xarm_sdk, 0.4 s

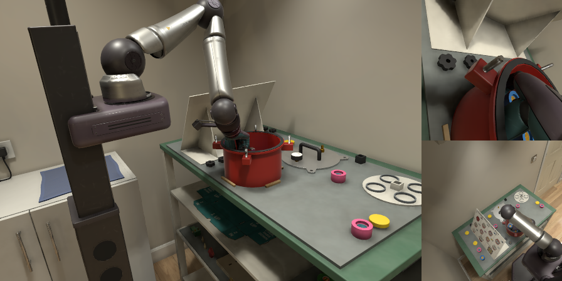R 385 -33 58, 8 -7 -99, 70 71 0, 39, tips 15 19 124, 24 72 125, 6 72 126, -10 43 56, -22 42 51. Base. Camera -138 -818 471, 45 83 -33, 86 -50 -8
arm.set_servo_cartesian([385.3, -32.6, 58.2, 179.9, 6.1, 135.4])
arm.set_gripper_position(342)
arm.move_thumb(14.9, 18.6, 124.4)
arm.move_index(23.8, 72.4, 125.5)
arm.move_middle(6.1, 72.0, 125.6)
arm.move_ring(-9.8, 42.6, 56.1)
arm.move_little(-21.8, 42.0, 50.8)
base.move(0.0, 0.0, 0.0)

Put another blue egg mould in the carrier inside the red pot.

arm.set_servo_cartesian([386.2, -32.5, 94.1, 180.1, 6.0, 134.9])
arm.set_gripper_position(530)
arm.move_thumb(14.8, 8.7, 124.3)
arm.move_index(23.8, 83.3, 125.4)
arm.move_middle(6.1, 84.1, 125.5)
arm.move_ring(-9.7, 40.1, 60.1)
arm.move_little(-21.3, 40.5, 53.8)
base.move(-0.1, -0.2, 0.0)
